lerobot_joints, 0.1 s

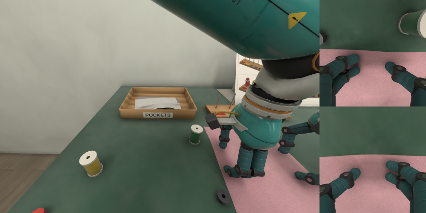R joints 53 80 -67 124 68 -68 -118, 358 -307 20, 10 1 -99, -99 3 -10, 42, tips 0 -30 146, 12 30 146, -12 29 147. L joints 101 4 -98 78 -92 64 94, 364 -155 20, 9 -1 -100, 100 -3 9, 43, tips 0 30 145, 12 -30 146, -12 -29 147. Torso joints 483. Base. Head 3 32. Camera 196 5 260, 85 5 -53, 5 -100 0
{"right_j1.pos": 53.2, "right_j2.pos": 80.3, "right_j3.pos": -67.0, "right_j4.pos": 123.7, "right_j5.pos": 68.4, "right_j6.pos": -67.8, "right_j7.pos": -118.5, "right_grip.pos": 34, "right_thumb_x.pos": 0.0, "right_thumb_y.pos": -29.7, "right_thumb_z.pos": 145.6, "right_index_x.pos": 11.5, "right_index_y.pos": 30.1, "right_index_z.pos": 146.4, "right_middle_x.pos": -11.5, "right_middle_y.pos": 29.3, "right_middle_z.pos": 146.6, "left_j1.pos": 101.2, "left_j2.pos": 3.6, "left_j3.pos": -98.4, "left_j4.pos": 77.8, "left_j5.pos": -91.7, "left_j6.pos": 64.4, "left_j7.pos": 94.5, "left_grip.pos": 34, "left_thumb_x.pos": 0.0, "left_thumb_y.pos": 30.0, "left_thumb_z.pos": 145.2, "left_index_x.pos": 11.5, "left_index_y.pos": -30.2, "left_index_z.pos": 146.4, "left_middle_x.pos": -11.5, "left_middle_y.pos": -29.2, "left_middle_z.pos": 146.5, "t1.pos": 482.5, "forward.pos": 0.0, "left.pos": 0.0, "turn_left.pos": 0.0, "pan.pos": 3.1, "tilt.pos": 32.1}

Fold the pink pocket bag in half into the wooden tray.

{"right_j1.pos": 53.4, "right_j2.pos": 79.6, "right_j3.pos": -67.0, "right_j4.pos": 122.2, "right_j5.pos": 68.3, "right_j6.pos": -67.4, "right_j7.pos": -119.3, "right_grip.pos": 33, "right_thumb_x.pos": 0.0, "right_thumb_y.pos": -29.8, "right_thumb_z.pos": 145.6, "right_index_x.pos": 11.5, "right_index_y.pos": 28.5, "right_index_z.pos": 146.8, "right_middle_x.pos": -11.5, "right_middle_y.pos": 28.2, "right_middle_z.pos": 146.6, "left_j1.pos": 101.0, "left_j2.pos": 3.3, "left_j3.pos": -98.4, "left_j4.pos": 76.0, "left_j5.pos": -91.6, "left_j6.pos": 64.4, "left_j7.pos": 93.1, "left_grip.pos": 33, "left_thumb_x.pos": 0.0, "left_thumb_y.pos": 30.1, "left_thumb_z.pos": 145.1, "left_index_x.pos": 11.5, "left_index_y.pos": -29.1, "left_index_z.pos": 146.7, "left_middle_x.pos": -11.5, "left_middle_y.pos": -29.1, "left_middle_z.pos": 146.6, "t1.pos": 482.1, "forward.pos": 0.1, "left.pos": -0.1, "turn_left.pos": 0.0, "pan.pos": 3.1, "tilt.pos": 32.1}
